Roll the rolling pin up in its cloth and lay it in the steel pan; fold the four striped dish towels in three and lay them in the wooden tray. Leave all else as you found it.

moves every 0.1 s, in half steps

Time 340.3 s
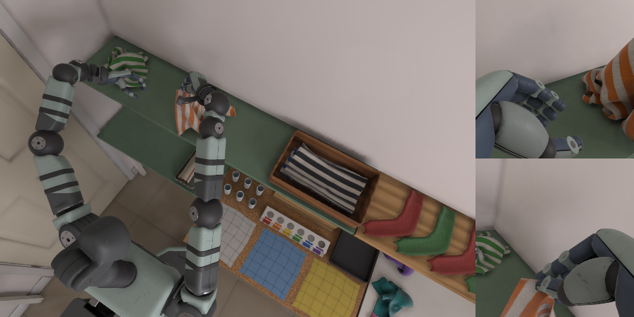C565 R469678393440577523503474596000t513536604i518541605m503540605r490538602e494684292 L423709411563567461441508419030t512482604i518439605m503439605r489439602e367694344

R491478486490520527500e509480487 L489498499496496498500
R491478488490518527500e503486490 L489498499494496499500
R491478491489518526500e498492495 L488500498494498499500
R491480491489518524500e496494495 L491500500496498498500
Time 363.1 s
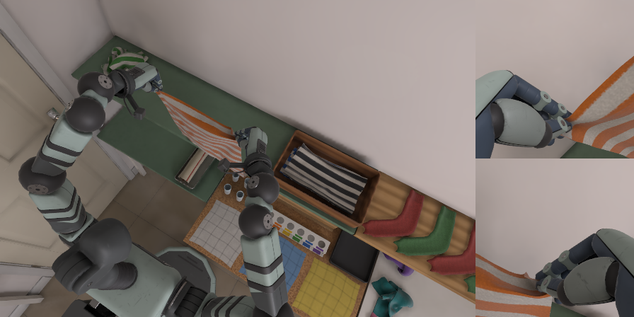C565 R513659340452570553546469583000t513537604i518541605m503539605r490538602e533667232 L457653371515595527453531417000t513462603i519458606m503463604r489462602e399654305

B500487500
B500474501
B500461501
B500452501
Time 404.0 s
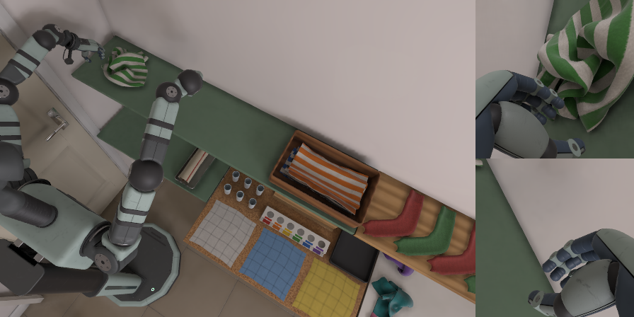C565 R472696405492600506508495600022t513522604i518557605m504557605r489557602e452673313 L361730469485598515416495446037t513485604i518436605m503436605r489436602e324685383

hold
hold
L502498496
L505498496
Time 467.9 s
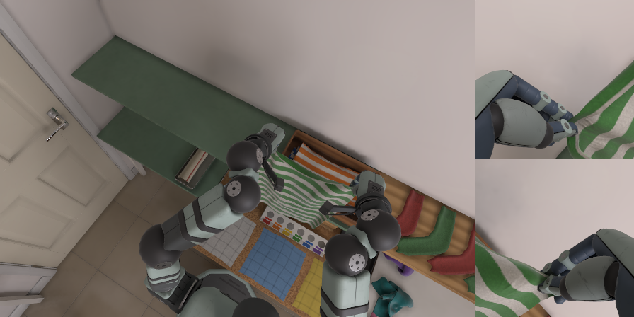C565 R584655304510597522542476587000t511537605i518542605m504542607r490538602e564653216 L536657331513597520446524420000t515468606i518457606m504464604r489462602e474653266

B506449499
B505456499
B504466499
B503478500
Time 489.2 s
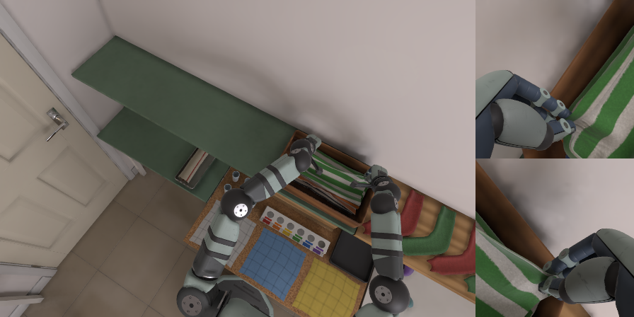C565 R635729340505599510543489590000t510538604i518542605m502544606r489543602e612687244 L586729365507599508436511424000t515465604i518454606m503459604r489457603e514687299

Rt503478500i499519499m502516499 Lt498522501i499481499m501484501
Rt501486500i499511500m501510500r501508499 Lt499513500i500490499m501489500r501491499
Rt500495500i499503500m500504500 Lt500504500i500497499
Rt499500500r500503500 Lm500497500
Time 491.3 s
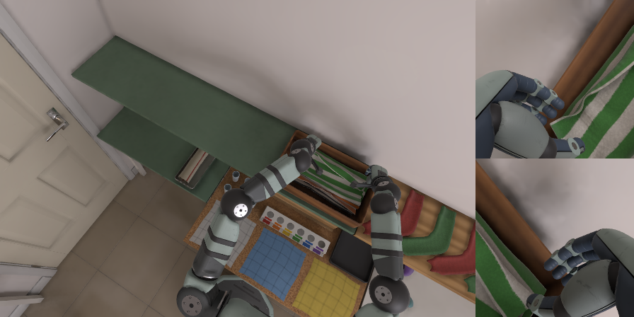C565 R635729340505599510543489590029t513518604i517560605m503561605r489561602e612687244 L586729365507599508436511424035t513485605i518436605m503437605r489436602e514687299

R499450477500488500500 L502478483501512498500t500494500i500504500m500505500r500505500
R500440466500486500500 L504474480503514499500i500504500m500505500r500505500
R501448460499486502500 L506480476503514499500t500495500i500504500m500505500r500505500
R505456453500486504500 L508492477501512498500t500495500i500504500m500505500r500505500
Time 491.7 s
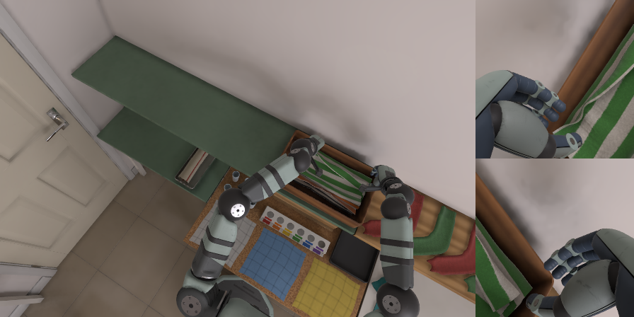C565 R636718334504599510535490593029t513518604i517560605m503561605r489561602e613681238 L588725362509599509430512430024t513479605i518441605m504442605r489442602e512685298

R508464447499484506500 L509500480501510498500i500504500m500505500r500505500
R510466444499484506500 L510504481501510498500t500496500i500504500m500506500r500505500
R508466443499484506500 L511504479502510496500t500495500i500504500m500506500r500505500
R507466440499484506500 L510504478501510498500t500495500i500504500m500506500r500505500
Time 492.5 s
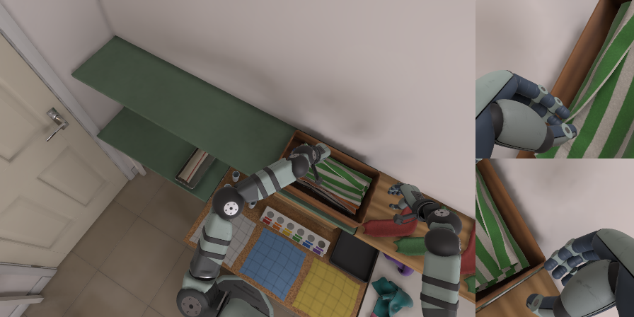C565 R639704312494599508513493599029t513518604i517560605m503561605r489561602e625672218 L592726354512599509420515441004t513469605i517451605m504453606r489452602e508685300

R507466445499484506500 L510504481501512498500t500499500i500502500m500500499
R507466445499484506500 L510504481501510498500i500502500
R505466444498484504500 L509504480501510498500m500499500
R506466442498484504500 L507502479502510496500
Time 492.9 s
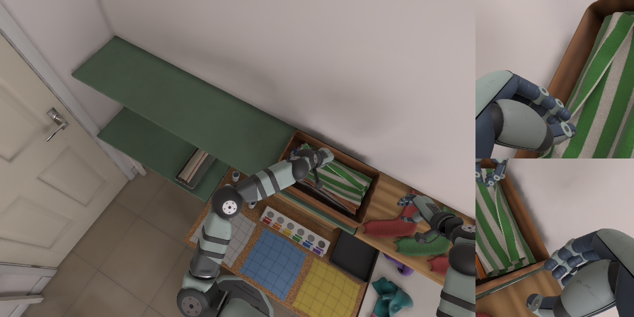C565 R642697301489599506501494600029t513518604i517560605m503561605r489561602e626671211 L595727350514599508416516448002t513468605i517453605m504453605r489453602e507685300

R503468447499486506500 L505502482501510498500
R502478467500492504500 L502502488
R500492487
hold
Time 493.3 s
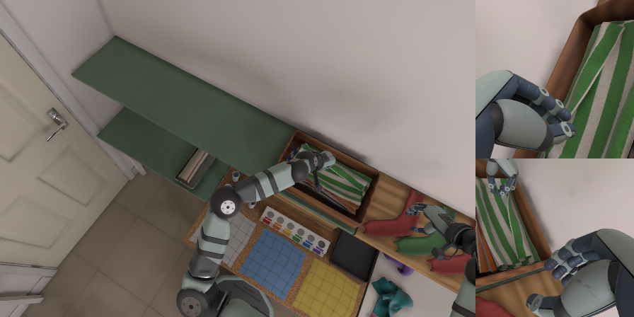C565 R643692293486599505495494600029t513518604i517560605m503561605r489561602e626669207 L597727348515599508414517452002t513468605i517453605m504453605r489453602e506686300

L497500501
hold
hold
R495498497
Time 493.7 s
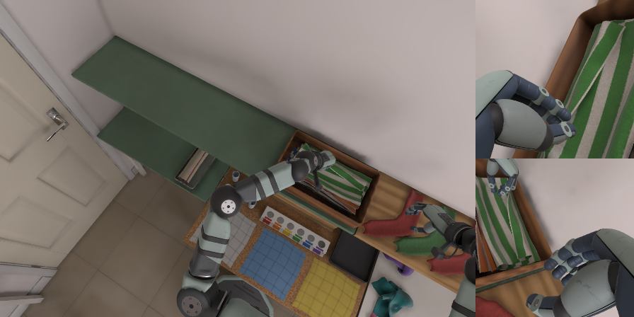C565 R643692294486599505495494600029t513518604i517560605m503561605r489561602e626669207 L597728348515599508414517452002t513468605i517453605m504453605r489453602e506686300

R494498499 L496498498
hold
hold
hold
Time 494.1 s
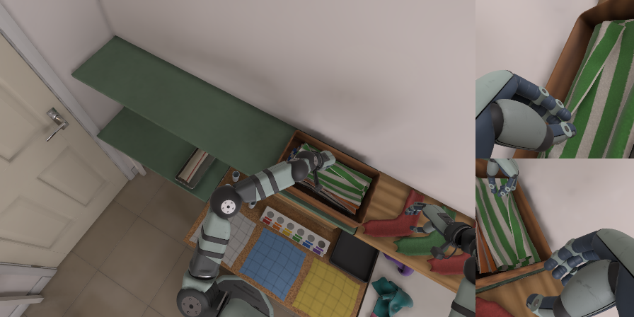C565 R642692294486599505495494600029t513518604i517560605m503561605r489561602e626669207 L597728348515599508414517452002t513468605i517453605m504453605r489453602e506686300

L495506504
L495512509e506520510
L494518511e505522512
L496518512
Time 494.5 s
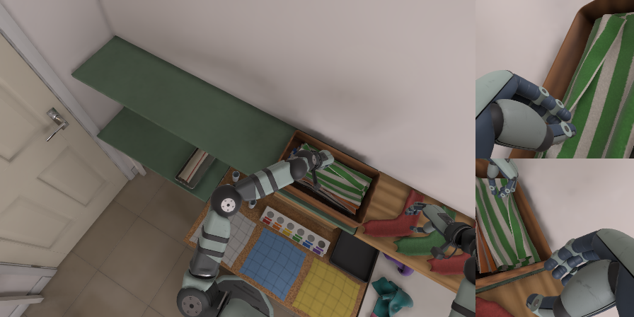C565 R642692294486599505495494600029t513518604i517560605m503561605r489561602e626669207 L596731350515599508414517452002t513468605i517453605m504453605r489453602e506688302

L496518512
L495516509
L495516509
L495516509
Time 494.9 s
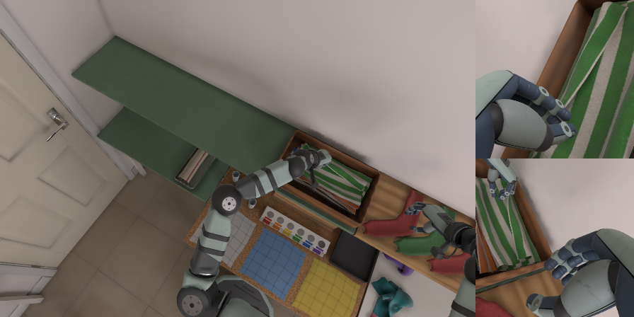C565 R642692294486599505495494600029t513518604i517560605m503561605r489561602e626669207 L596734353515599508414517452002t513468605i517453605m504453605r489453602e506690303

L496516512
L496514512
L497510505
hold
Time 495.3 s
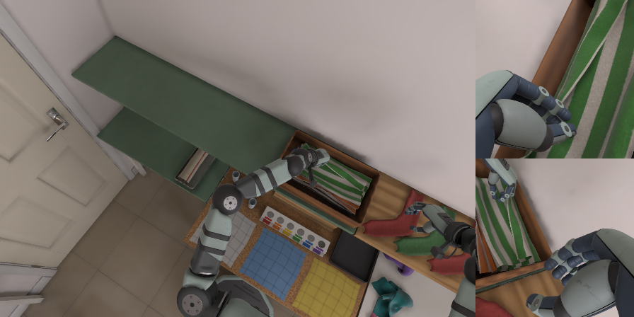C565 R642692294486599505495494600029t513518604i517560605m503561605r489561602e626669207 L596737355515599508414517452002t513468605i517453605m504453605r489453602e507692304

hold
hold
L498498499502500496500t500504500i500497500m500497501r500497500
L502496501504500493500t500507500i500493500m500493501r500493500
L504498502505500491500t500510500i500490500m500490500r500491500
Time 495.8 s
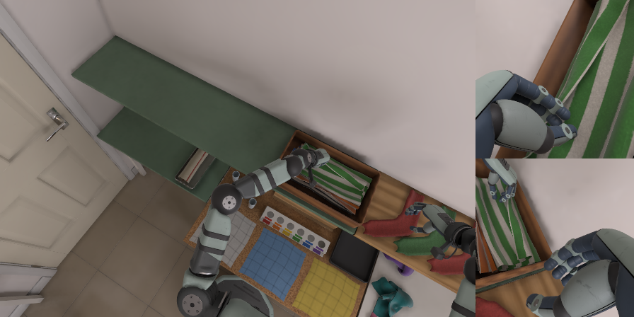C565 R642692294486599505495494600029t513518604i517560605m503561605r489561602e626669207 L596737355517598509414520452008t513471605i517451605m504450605r489450602e506693305

L504496502505498491500t500511500i500489500m500489500r500490500
L504496502505498491500t500512500i500489500m500489500r500490500
L504496502505500491500t500512500i500489500m500489500r500489500
L504498502505500491500t500512500i500488500m500489500r500488500
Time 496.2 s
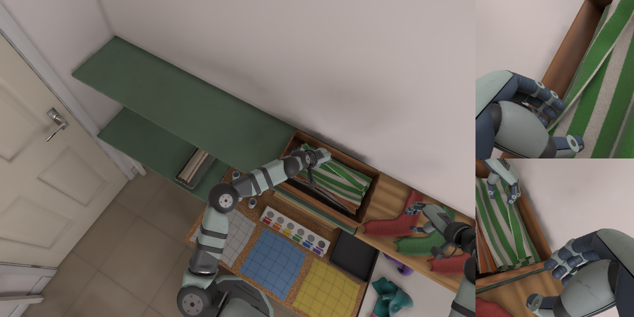C565 R642692294486599505495494600029t513518604i517560605m503561605r489561602e626669207 L598736356523596513416526452035t513484605i518437605m503436605r489437602e504694306

L504498502506498492500t500509500m500492500r500490500
L504498502506498492500
L504498502505500491500
L504498502505500491500
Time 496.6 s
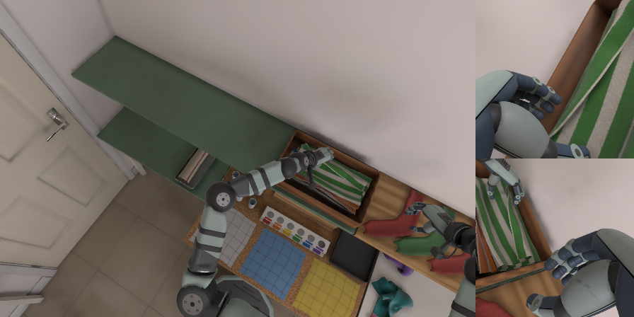C565 R642692294486599505495494600029t513518604i517560605m503561605r489561602e626669207 L600736357529594517418533453052t513493605i518429605m503429605r489427602e502695307

L505498503505498491500
L505498503505498491500
L504496502505500491500
L504496502505500491500
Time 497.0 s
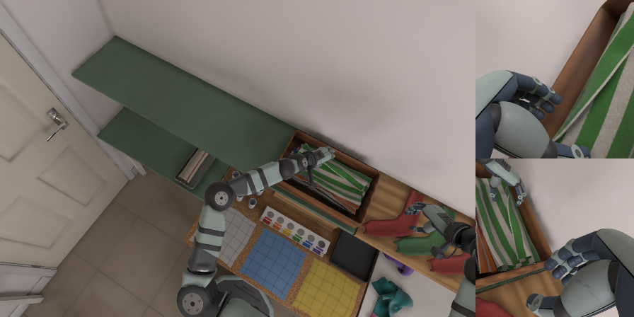C565 R642692294486599505495494600029t513518604i517560605m503561605r489561602e626669207 L601736358534592520421539453052t513493605i518428605m503428605r489427602e501697308

L504498502505498491500
L504498502505498491500
L504498502506500492500
hold
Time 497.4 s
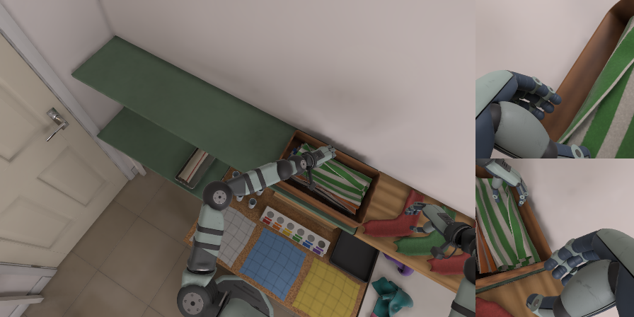C565 R642692294486599505495494600029t513518604i517560605m503561605r489561602e626669207 L603735360540589524424546454052t513493605i518428605m503428605r489427602e499699309

hold
hold
L499500506501500498500
L500502513
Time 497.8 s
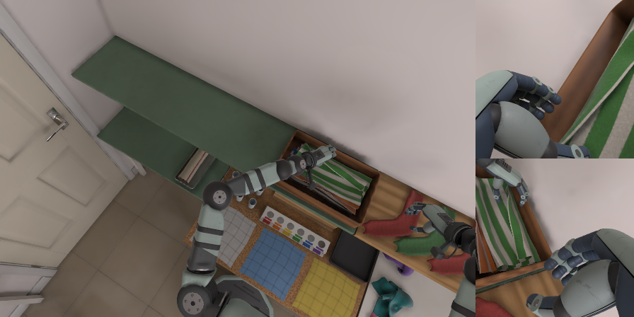C565 R642692294486599505495494600029t513518604i517560605m503561605r489561602e626669207 L603736360541588524424548455052t513493605i518428605m503428605r489427602e499699309

L502504517502500496500
L502504517
L504502514503500495500
L509500509503500495500
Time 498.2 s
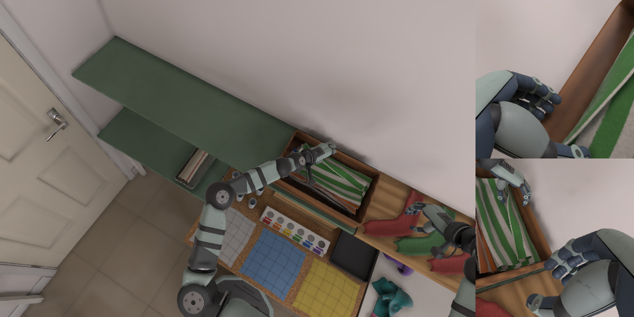C565 R642692294486599505495494600029t513518604i517560605m503561605r489561602e626669207 L604737365543586526426550456052t513493605i518428605m503428605r489427602e501701309

L512498507503500495500
L514498503503500495500
L516496500503500495500
L517498498503498495500m500498500
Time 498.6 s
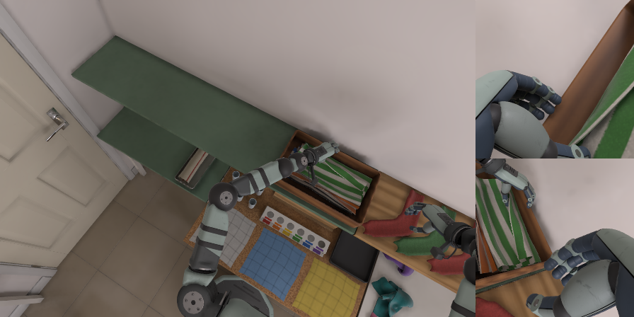C565 R642692294486599505495494600029t513518604i517560605m503561605r489561602e626669207 L608736365546584527428554457051t513493605i518428605m504430605r489427602e504703309

L517498498m500497500
L518496496502500496500
L518494492
L516496491504500497500
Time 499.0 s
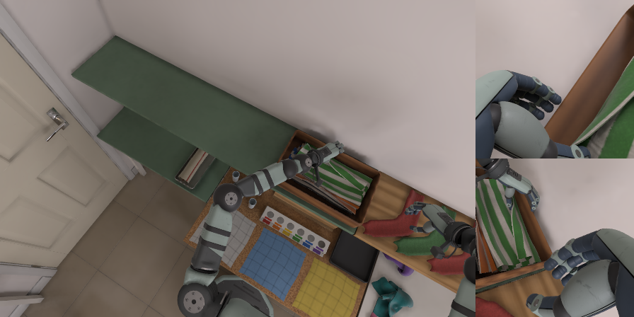C565 R642692294486599505495495600029t513518604i517560605m503561605r489561602e626669207 L612736365548583528429556457053t513493605i518428605m503427605r489427602e507704309

L515496490m500501500
L516496491501500498500
L515496492
L515498490501500498500
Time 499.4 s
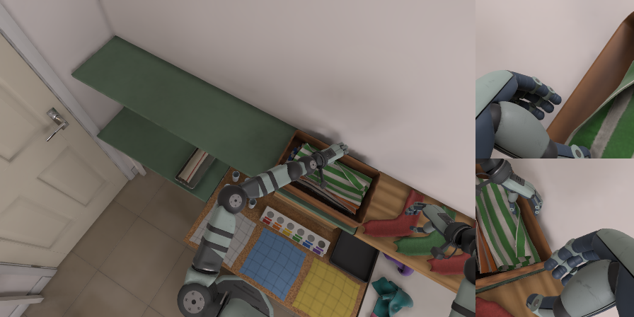C565 R642692294486599505495494600029t513518604i517560605m503561605r489561602e626669207 L616735363549582529430557458052t513493605i518428605m503428605r489427602e511704308

L516498488
L515498490501500498500
L513498489
L514498487501500498500
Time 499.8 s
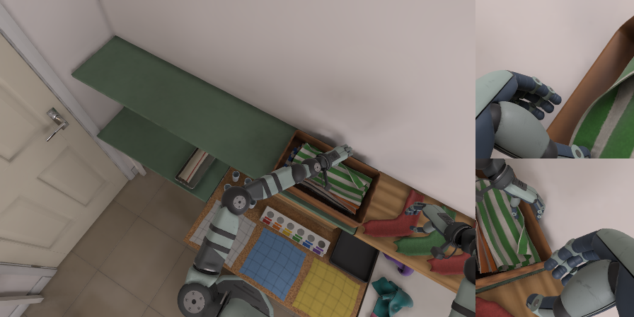C565 R642692294486599505495494600029t513518604i517560605m503561605r489561602e626669207 L620735361550582530430558458052t513493605i518428605m503428605r489427602e514705307

L516498488
L516498488
L514498487e516514495
L513496489501500498500e518514496
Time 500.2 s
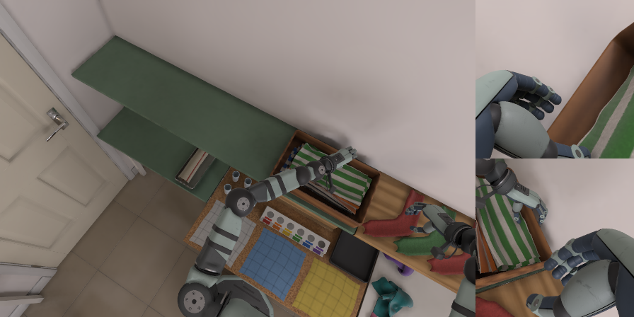C565 R642692294486599505495494600029t513518604i517560605m503561605r489561602e626669207 L624735359550581530430558458052t513493605i518428605m503428605r489427602e517706306

L515498490
L513498489
L506498492
hold
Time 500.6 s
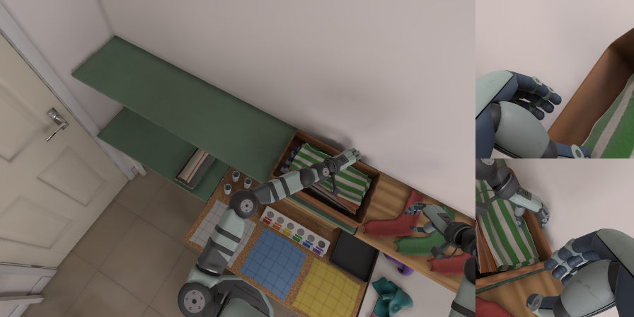C565 R642692294486599505495494600029t513518604i517560605m503561605r489561602e626669207 L627735358550581530431559458052t513493605i518428605m503428605r489427602e520706305

hold
hold
hold
L489466494497500505500
L482434491494500511500
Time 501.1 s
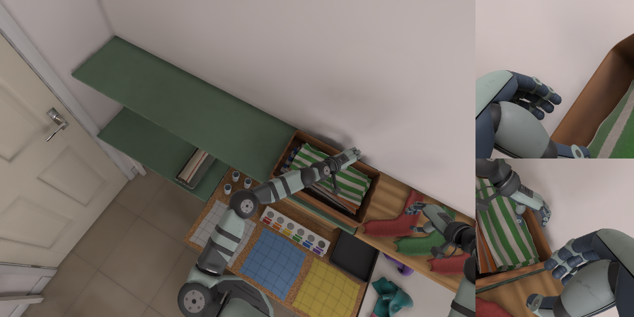C565 R642692294486599505495494600029t513518604i517560605m503561605r489561602e626669207 L626733358549582529430557458052t513493605i518428605m503428605r489427602e520705304

L467422485492500511500
L452438483491500513500
L437446487491500516500
L431454490491500516500
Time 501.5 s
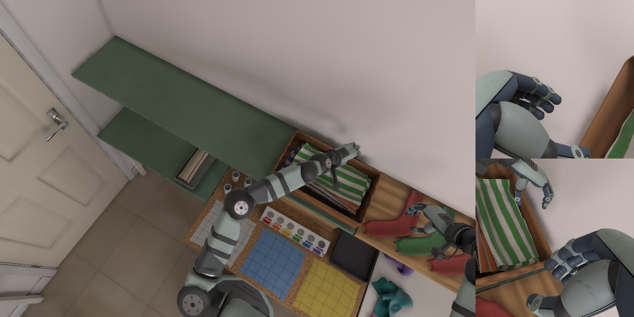C565 R642692293486599505495494600029t513518604i517560605m503561605r489561602e626669207 L616718355539589524424546454052t513493605i518428605m503428605r489427602e515693301

L429458489490500515500
L428460486489500517500
L428458486489500517500
L429458484489500517500
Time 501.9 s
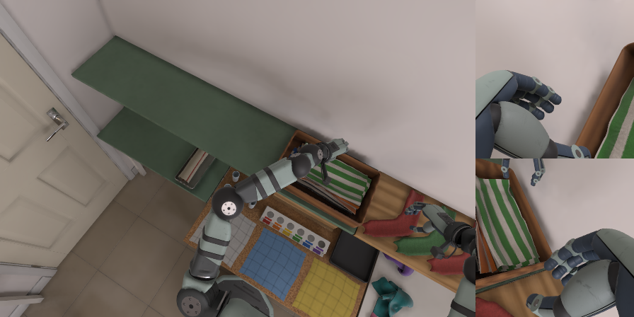C565 R642692294486599505495494600029t513518604i517560605m503561605r489561602e626669207 L603711353530594518420535452052t513493605i518428605m503428605r489427602e507684299

L431458485491500518500
L430458487491500516500
L428462486491500513500
L424466484491500513500e479478489
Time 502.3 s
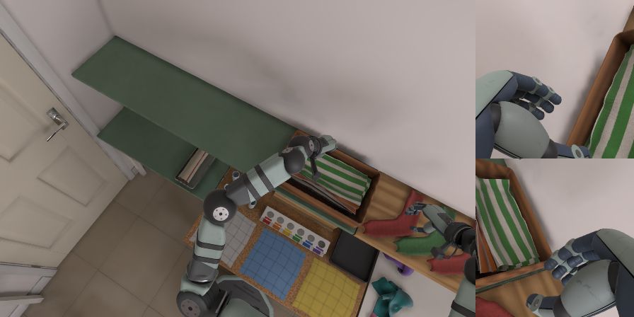C565 R642692294486599505495494600029t513518604i517560605m503561605r489561602e626669207 L586702350518598510416521449052t513493605i518428605m503428605r489427602e502677295

L424470482493500512500e476480489
L424472482494500511500
L423474479494500511500
L423472479494500511500
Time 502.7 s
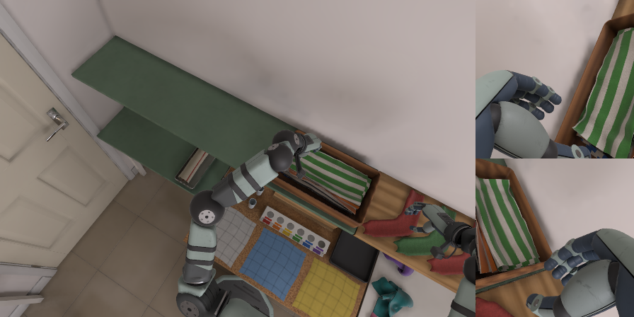C565 R642692294486599505495494600029t513518604i517560605m503561605r489561602e626669207 L570696346510599506415512449052t513493605i518428605m503428605r489427602e494672292

L422472481493500510500
L430476483493500510500
L455484487496500507500
hold
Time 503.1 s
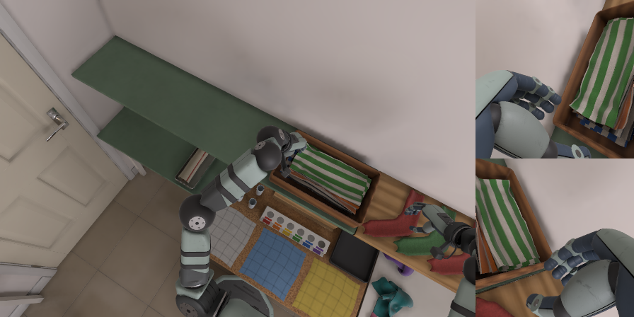C565 R642692294486599505495494600029t513518604i517560605m503561605r489561602e626669208 L558692343505600503414506448052t513493605i518428605m503428605r489427602e489668288

hold
hold
hold
L496500498
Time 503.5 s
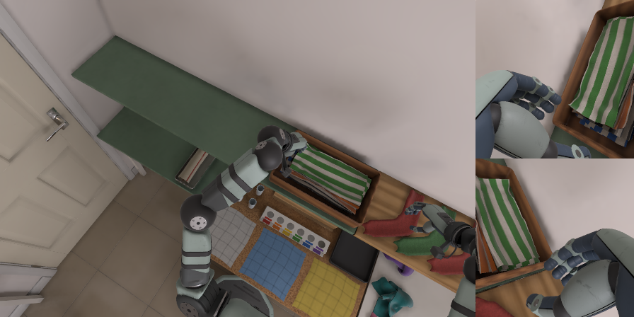C565 R642692294486599505495495600029t513518604i517560605m503561605r489561602e626669208 L558692343505600503414505448052t513493605i518428605m503428605r489427602e489668288

L497500496
hold
L499500497
hold
hold
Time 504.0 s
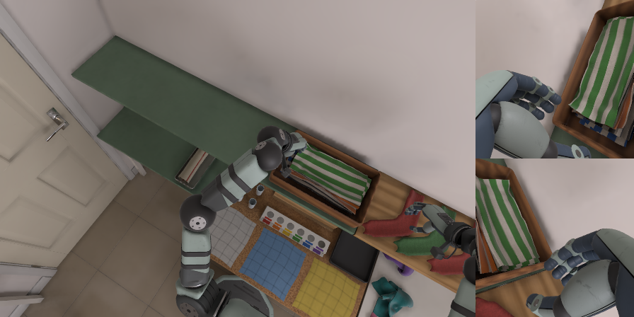C565 R642692294486599505495494600029t513518604i517560605m503561605r489561602e626669208 L558692343505600503414505448052t513493605i518428605m503428605r489427602e489668288

hold
hold
hold
hold
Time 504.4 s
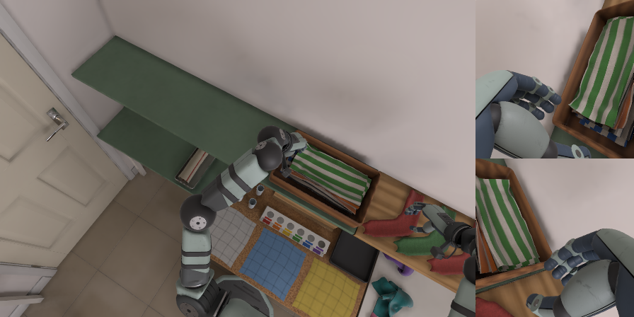C565 R642692294486599505495494600029t513518604i517560605m503561605r489561602e626669208 L558692343505600503414505448052t513493605i518428605m503428605r489427602e489668288

hold
hold
hold
hold
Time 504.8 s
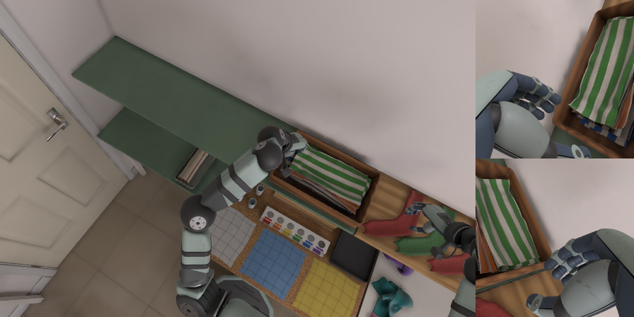C565 R642692294486599505495494600029t513518604i517560605m503561605r489561602e626669208 L558692343505600503414505448052t513493605i518428605m503428605r489427602e489668288

done
